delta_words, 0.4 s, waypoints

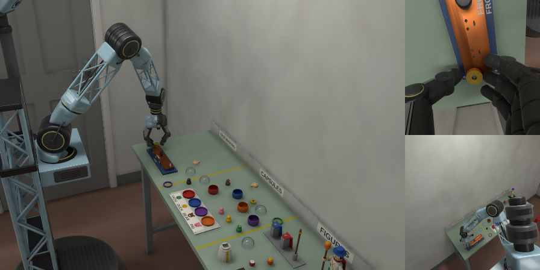R -225 1081 1912, -1 100 0, -98 -1 -18, 33, tips 0 -29 176, 30 27 178, 0 27 178, -30 27 178. Base. Camera 1138, 1 47 88, 100 -2 0

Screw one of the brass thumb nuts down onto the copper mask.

R left 1 down 1 away 1 ccw 45 close 1t500500500i500500499m500500500r500500500 B500500500
